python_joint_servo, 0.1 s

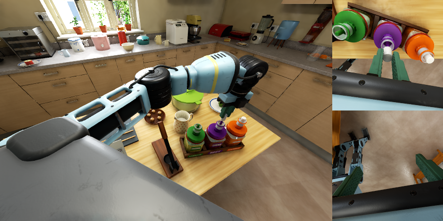R joints 17 103 9 116 -67 107 -151, 285 -460 351, -23 0 -97, 0 -100 0, 110. L joints 104 -6 -84 50 -92 95 -84, 545 -50 264, -1 0 -100, 64 -77 -1, 19. Torso joints 495. Base. Head 26 44. Camera 117 36 623, 65 32 -70, 44 -90 0
right.servo_j([0.289, 1.801, 0.150, 2.027, -1.162, 1.859, -2.643])
right.gripper.move(0.110)
left.servo_j([1.819, -0.104, -1.472, 0.877, -1.607, 1.663, -1.471])
left.gripper.move(0.019)
torso.move(0.495)
base.move(0.000, 0.000, 0.000)
head.move(0.456, 0.769)

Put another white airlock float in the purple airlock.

right.servo_j([0.288, 1.802, 0.151, 2.027, -1.162, 1.859, -2.643])
left.servo_j([1.812, -0.103, -1.475, 0.878, -1.610, 1.657, -1.471])
left.gripper.move(0.012)
